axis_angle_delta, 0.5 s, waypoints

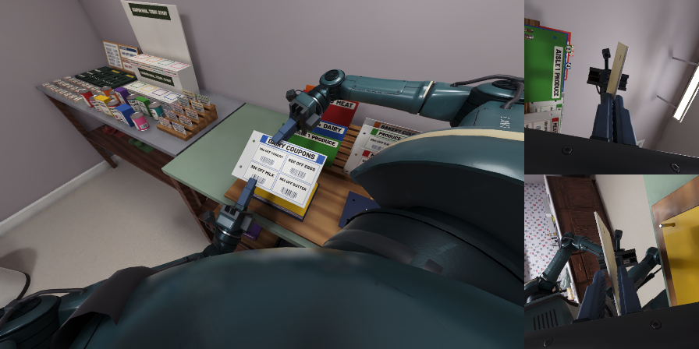R 380 -301 215, -3 89 -46, 20 -45 -87, 16. L 343 -193 149, 37 -78 50, -21 45 87, 2. Base. Head -35 49. Camera 93 -45 514, 54 -38 -75, -58 -81 0

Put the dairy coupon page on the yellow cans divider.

right position: 2.6 -4.7 2.7; rotation: -0.93 -0.29 0.24 4.0
left position: 0.1 -0.1 -0.2; rotation: 0.87 0.50 0.01 0.5; gripper: 0.0
